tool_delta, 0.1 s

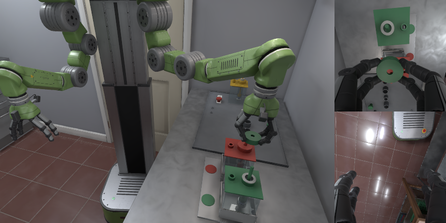R -530 482 627, 0 100 0, 100 0 -5, 126, tips 18 -74 147, 18 74 147, -18 74 147, -18 -74 147. L 268 399 502, 0 100 1, -94 -1 35, 33, tips 19 23 146, 18 -26 146, -18 -23 146, -18 22 146. Base. Camera 1454, -1 52 86, 100 1 0

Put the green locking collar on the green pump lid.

R500500500500500500500 L542487508501501509486t499473488i502539481m502537481r502463482 B500500500
